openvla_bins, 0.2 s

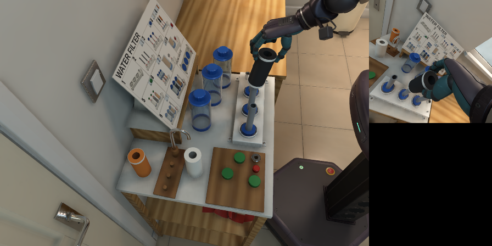R 250 -203 787, -6 54 84, -98 -21 6, 47, tips 15 15 124, 24 76 125, 6 77 125, -10 43 56, -22 41 51. Base. Camera 868, -9 -57 -82

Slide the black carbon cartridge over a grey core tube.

129 128 130 128 128 128 85 128 128 128 128 128 128 128 128 128 128 128 128 128 128 128 128 128 128
